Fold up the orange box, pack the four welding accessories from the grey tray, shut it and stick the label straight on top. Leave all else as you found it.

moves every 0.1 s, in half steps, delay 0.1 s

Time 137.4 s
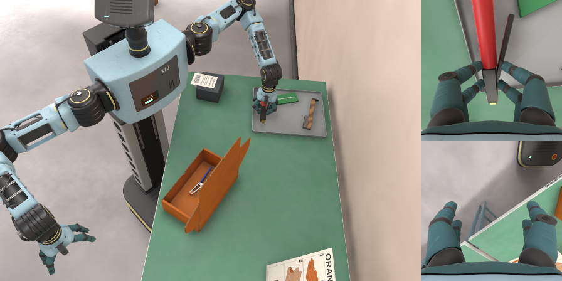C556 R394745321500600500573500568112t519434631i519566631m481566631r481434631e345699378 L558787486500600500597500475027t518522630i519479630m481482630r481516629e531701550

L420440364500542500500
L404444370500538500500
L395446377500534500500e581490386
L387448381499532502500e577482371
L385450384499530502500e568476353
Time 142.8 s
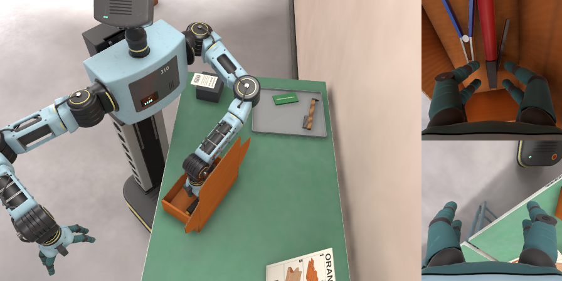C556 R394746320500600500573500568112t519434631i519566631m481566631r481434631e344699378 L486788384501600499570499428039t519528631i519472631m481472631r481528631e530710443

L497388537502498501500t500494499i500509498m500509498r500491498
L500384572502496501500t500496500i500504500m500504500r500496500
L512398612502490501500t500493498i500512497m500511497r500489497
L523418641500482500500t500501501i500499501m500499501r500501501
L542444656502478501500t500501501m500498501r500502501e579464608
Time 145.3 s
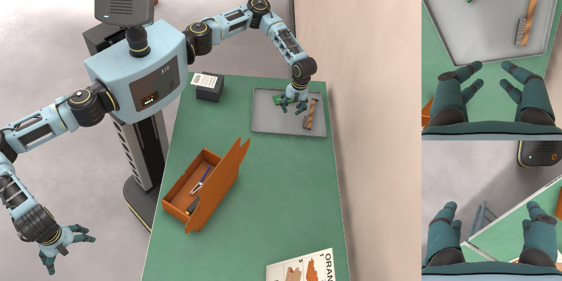C556 R395745320500600500573500568112t519434631i519566631m481566631r481434631e345699378 L586768474499600499597501474031t519524631i519477631m481477631r481523631e544699537

L635550607e522502467
L618572604e530508455
L598586595e531512446
L567572569
L537542542502498494500
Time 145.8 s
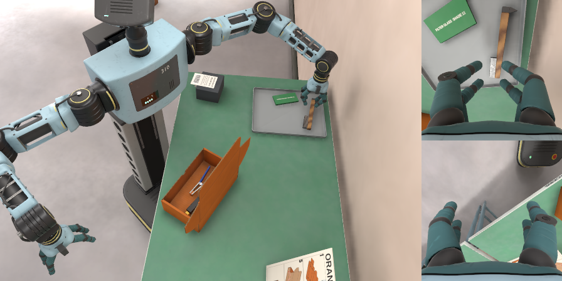C556 R395745321500600500573500568112t519434631i519566631m481566631r481434631e345699378 L610779492498600499597502477031t519524631i519477631m481477631r481523631e548701529

hold
hold
hold
hold
L503526499
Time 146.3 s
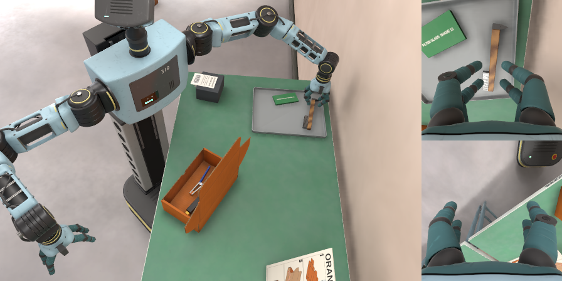C556 R394745321500600500573500568112t519434631i519566631m481566631r481434631e345699378 L615784497500600499598500478031t519524631i519477631m481477631r481523631e550702526

L502552497500502500500
L503574495
L501580496500502500500
L499568497
L498550499t500499500i500501500
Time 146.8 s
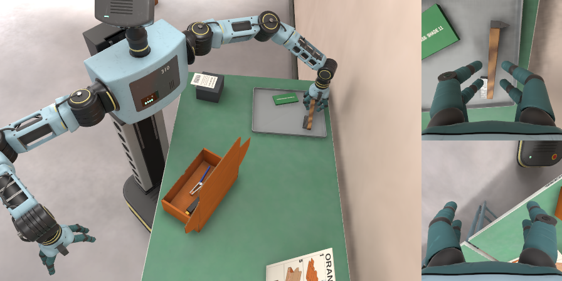C556 R395745320500600500573500568112t519434631i519566631m481566631r481434631e345699378 L616794496500600500597500477031t519524631i519477631m481477631r481523631e552705521

L499530502t500495498i500507498m500507498r500493498
Lt500497500i500503500m500502500r500498500
L499506502t500494499i500509498m500509498r500491498
Lt500501501i500499501m500499501r500501501
Lt500501501
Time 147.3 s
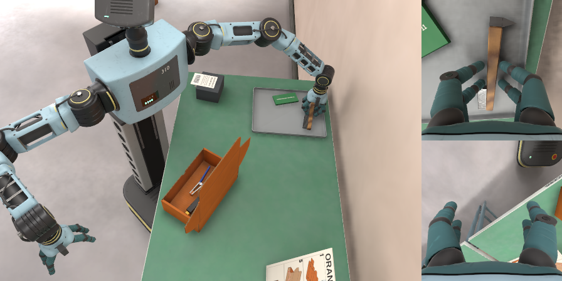C556 R395745320500600500573500568112t519434631i519566631m481566631r481434631e345699378 L616801496500600500597500477022t519520631i519481630m481481630r481519630e553708518

Lt500497501i500503501m500502501r500498501
hold
Lt500494500r500495500
Lt500494500i500505500r500495500
Lt500499499i500501500m500499500r500495500
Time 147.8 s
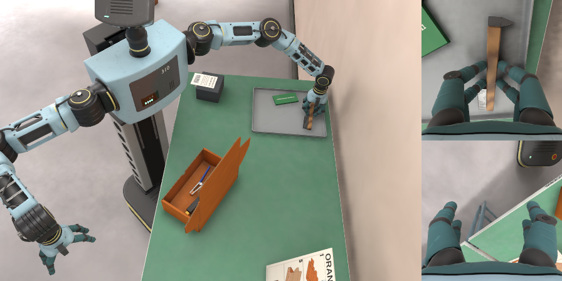C556 R395745320500600500573500568112t519434631i519566631m481566631r481434631e345699378 L616801496500600500597500477016t519517632i519484631m481483631r481516631e553708518

Lt500496498i500506498m500506498r500496498
Lt500490495i500516493m500515494r500487494
Lt500484493i500524488m500524489r500480490
Lt500483493i500525487m500525488r500478489
Lt500484493
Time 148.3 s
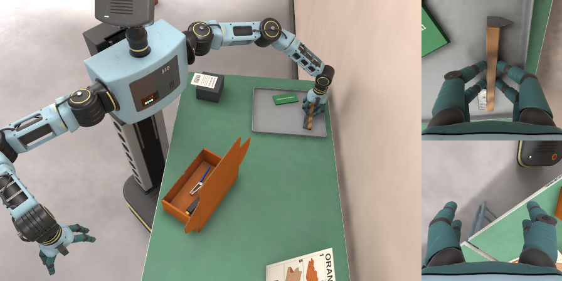C556 R395745320500600500573500568112t519434631i519566631m481566631r481434631e345699378 L616801496500600500597500477013t519514631i519485631m481485631r481513630e553708518

Lm500523489
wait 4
L497498501
hold
hold
L497498501
hold
hold
hold
L498478499
L492456497500502500500
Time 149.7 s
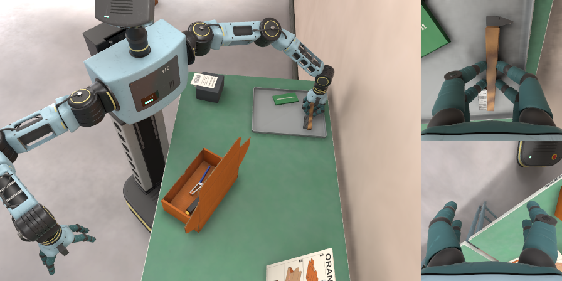C556 R395745320500600500573500568112t519434631i519566631m481566631r481434631e345699378 L616801496500600500597500477012t519514630i519486631m481485631r481513630e552708518

L463428490500508500500
L427410483500514500500
L387414470500518500500
L359426459500520500500
L345442447500518500500
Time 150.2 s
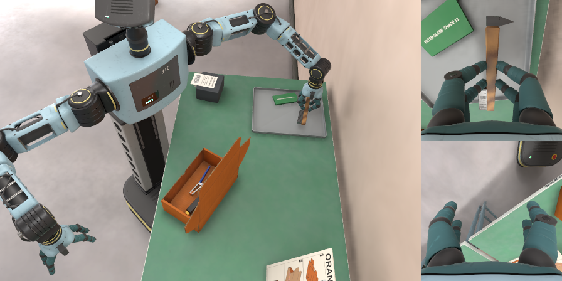C556 R395745321500600500573500568112t519434631i519566631m481566631r481434631e345699378 L605787493501600500595499470012t519514630i519486631m481485631r481513630e548702531

L340452441499516502500
L342456435499516502500
L342458430499516502500t500485494r500478489
L345456422501514503500
L348456417501514503500
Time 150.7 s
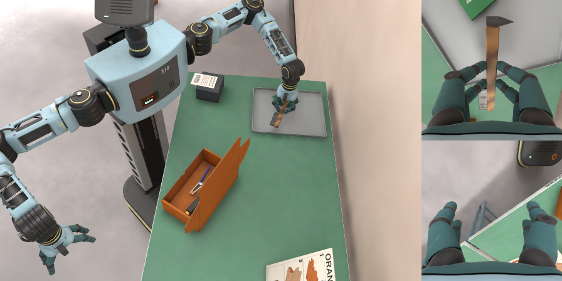C556 R395745320500600500573500568112t519434631i519566631m481566631r481434631e345699378 L575778481502600500591498460012t519514630i519486631m481485631r481513630e538700544

L353454411499514504500
L356454406498514503500
L361454399498514503500
L364456394499514502500
L368458388501514503500
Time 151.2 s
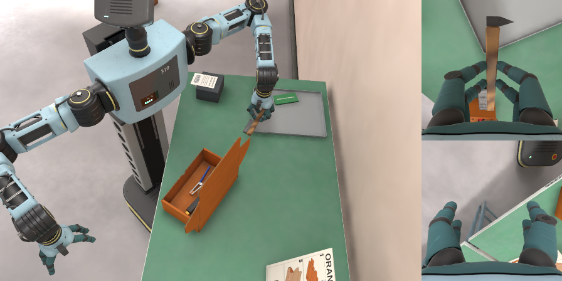C556 R395745320500600500573500568112t519434631i519566631m481566631r481434631e345699378 L547769463501600500587499451012t519514630i519486631m481485631r481513630e542700540

Re498500499 L371462384501514503500e576476351
L374464379e568466327
L377468379499508502500e550460310
L378476377e528472300
L379482375e507482300
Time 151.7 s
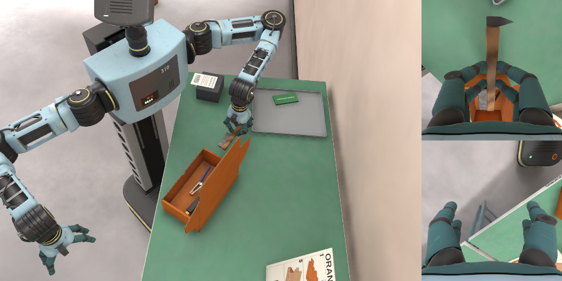C556 R395746320500600500573500568112t519434631i519566631m481566631r481434631e345699378 L522762440501600500584499445012t519514630i519486631m481485631r481513630e555697511

L379492371e486492302
L378500370e462500306
Re501496498 L378514370e442510317
L380530374e428522331
Re501494498 L391558386e421536356
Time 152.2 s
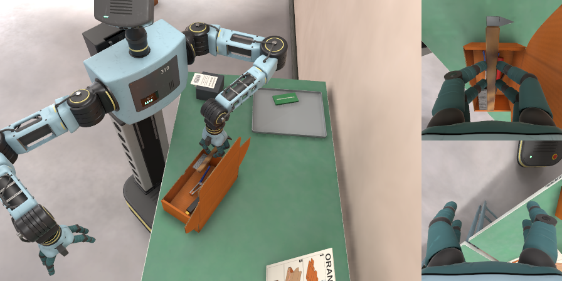C556 R394746320500600500573500568112t519434631i519566631m481566631r481434631e345699378 L500762414501600501583499445012t519514631i519486631m481485631r481513630e552694472

L406578403
L435568435
L463542465
hold
hold
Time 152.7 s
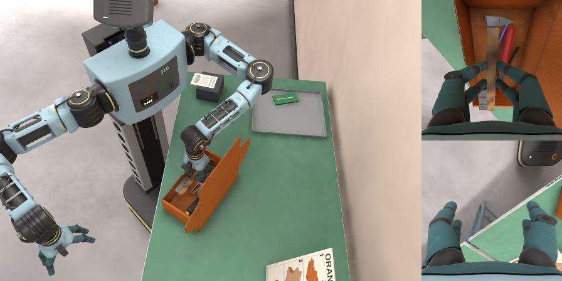C556 R394746320500600500573500568112t519434631i519566631m481566631r481434631e344699378 L485773399501600501583500445012t519514631i519486631m481485631r481513630e539701451

hold
hold
L499500502
hold
L501500503
hold
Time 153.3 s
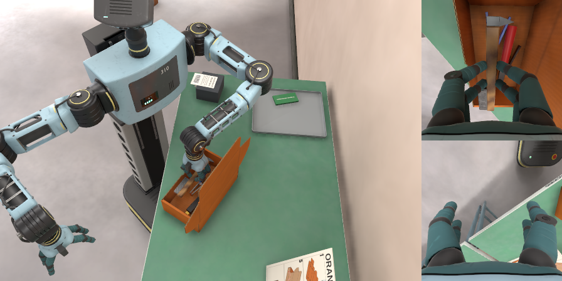C556 R394746320500600500573500568112t519434631i519566631m481566631r481434631e344699378 L485773399500600500583500445012t519514630i519486631m481485631r481513630e539702450

L502500504
hold
hold
Lt500486494i500525487
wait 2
L499538502
L499576502
L498610503
L499616504
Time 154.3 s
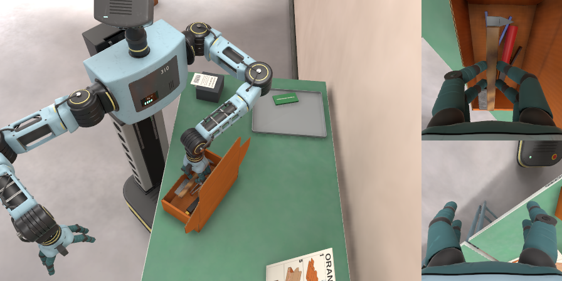C556 R394746320500600500573500568112t519434631i519566631m481566631r481434631e344699378 L485778399501600500583500445012t519514630i519486631m481485631r481513630e538704450

L499596504
L499570504t500489496i500519491m500518492r500483492
L499540504t500496499i500507498m500506498r500494498
Lt500501500i500499500m500499500r500501500
Lt500503500i500497500m500497500r500503500
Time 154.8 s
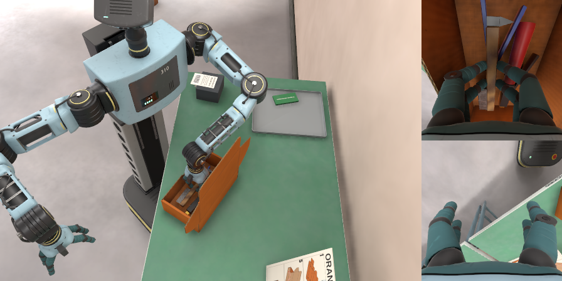C556 R394746320500600500573500568112t519434631i519566631m481566631r481434631e344699378 L485796399500600500583500445013t519514631i519486631m481485631r481514631e536714449

Lt500504500i500496500m500496500r500504500
hold
Lm500499500
Lt500501500r500502500
Li500499500m500499500
Lt500501500
Lr500501500
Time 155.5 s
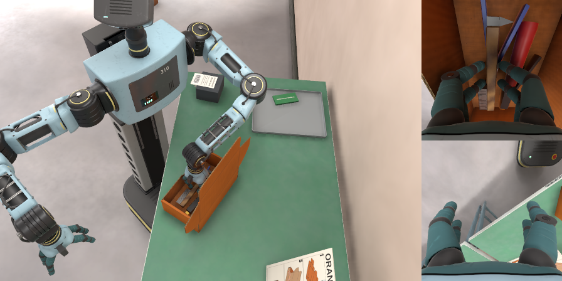C556 R394746320500600500573500568112t519434631i519566631m481566631r481434631e344699378 L485796399500600500583500445023t519520631i519480631m481480631r481519631e536714449

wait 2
L501458503e505472496
L501416503
L501380503
L503368507500496500500t500506500i500494500m500494500r500506500
L510372521500472500500t500518500i500482500m500482500r500518500
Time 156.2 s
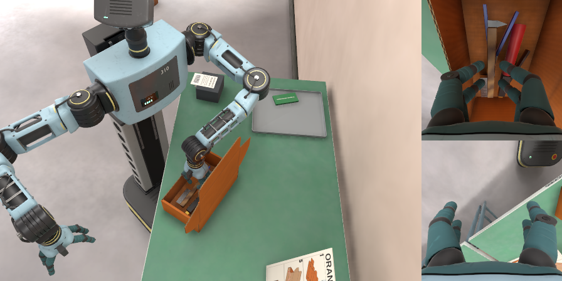C556 R394746320500600500573500568112t519434631i519566631m481566631r481434631e344699378 L485784399500600499583499445024t519520631i519480631m481480631r481520631e537708450

L524382543502442501500t500522500i500477500m500478500r500522500
L547408573502420501500r500518500e556452571
L570434600502410501500e565462601
L591462619502412501500e571472632
L603484627502416501500
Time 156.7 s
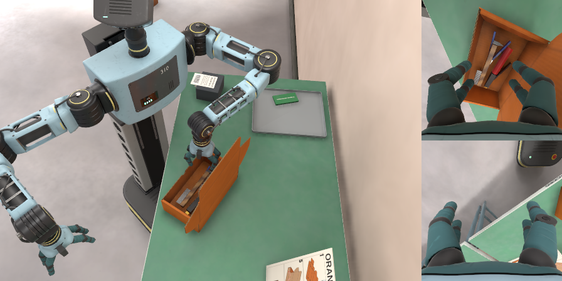C556 R394746320500600500573500568112t519434631i519566631m481566631r481434631e344698378 L493765409500600499598500483068t519542631i519458631m481458631r481542631e546698460

L612500628503422499500
L616510626503426499500
L619518621503430499500
L621522617503432499500
L625524615503434499500
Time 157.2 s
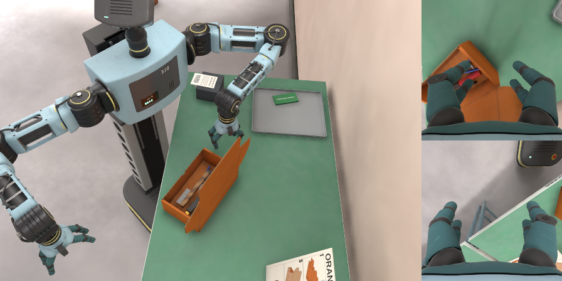C556 R394746320500600500573500568112t519434631i519566631m481566631r481434631e345699378 L515765433500600499594501533070t519543631i519457631m481457631r481543631e557697492

L628526615503434499500
L628526615501434498500
L628526615501434498500
L628524615501436498500
L627524616501436498500
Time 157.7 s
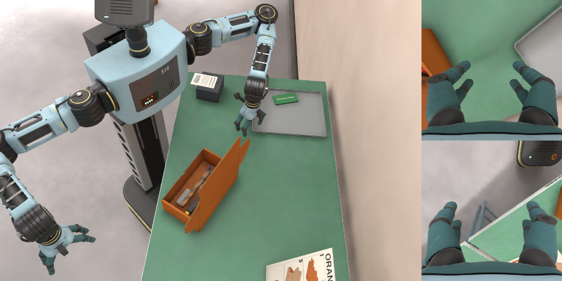C556 R394745320500600500573500568112t519434631i519566631m481566631r481434631e345699378 L540770454500600499571501570070t519543631i519457631m481457631r481543631e550700526

L624522620503436499500
L622520623503434499500
L617516627503432499500
L614514632501432498500
L605514638501430498500
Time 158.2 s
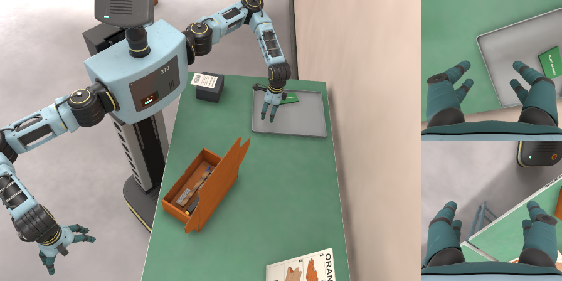C556 R395745320500600500573500568112t519434631i519566631m481566631r481434631e345699378 L564774476499600499535501594070t519543631i519457631m481457631r481543631e538700544

L599514643501428498500
L591514648501428498500
L583520649501432498500
L570540643501450498500
L555558631
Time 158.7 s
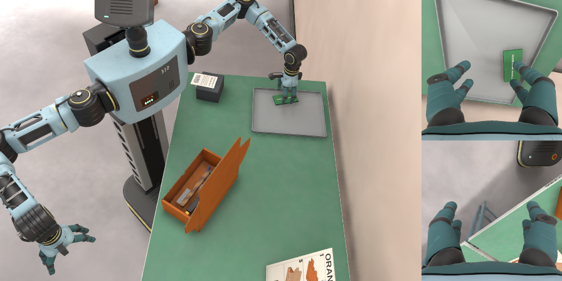C556 R395745320500600500573500568112t519434631i519566631m481566631r481434631e345699378 L582777503499600499489501599070t519543631i519457631m481457631r481543631e529698551

L535554596504488498500
hold
L507514526
hold
hold
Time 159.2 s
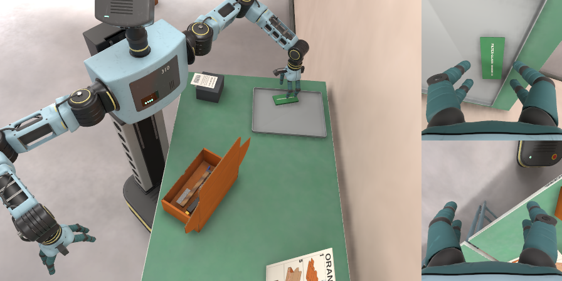C556 R395745321500600500573500568112t519434631i519566631m481566631r481434631e345699378 L588785517500600500481500598070t519543631i519457631m481457631r481543631e528698552

hold
L498526499m500501500r500499500
L499552497t500496500i500506500m500506500r500494500
L499574494t500498500i500503500m500502500r500498500
L499580497t500496500i500505500m500506500r500495500
L498568499t499500500i500500499m500499500r500501500
